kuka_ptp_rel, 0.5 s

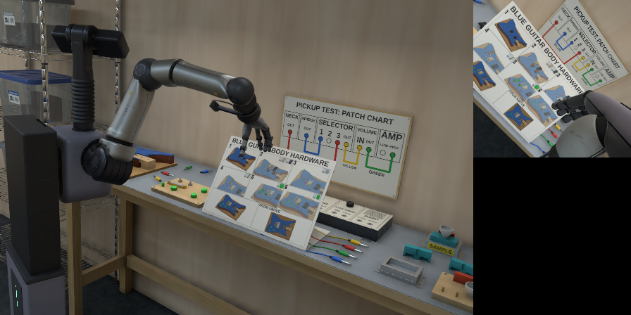R joints 160 -3 -69 91 57 -81 -89, 380 -413 324, 0 0 -100, 97 24 0, 81, tips 13 -10 103, 18 89 104, 3 90 105, -11 90 102. Torso joints 774. Base. Camera -423 -1314 655, 61 74 -28, 78 -62 8

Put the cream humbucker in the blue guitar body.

PTP_REL {A1 -0.08, A2 0.51, A3 -0.07, A4 -0.35, A5 -0.04, A6 -0.06, A7 -0.11}
SET_base({forward 35.0, left 144.4, turn_left 7.97})
